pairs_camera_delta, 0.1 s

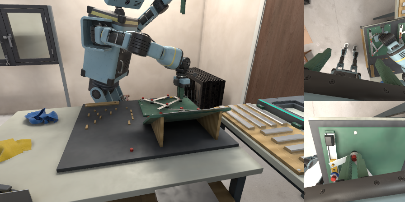R 180 -30 1092, 1 93 37, 42 33 -84, 13. L 197 -571 1111, 0 93 37, -22 36 -90, 110. Base. Camera 445, 0 -93 -38

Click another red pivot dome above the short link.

R: position x=-2 y=+10 z=+4 rotation rx=+0.1 ry=-0.5 rz=+0.3 grip=-13 | L: position x=+2 y=+0 z=+0 | base forward=+0 left=+0 turn_left=+0.0
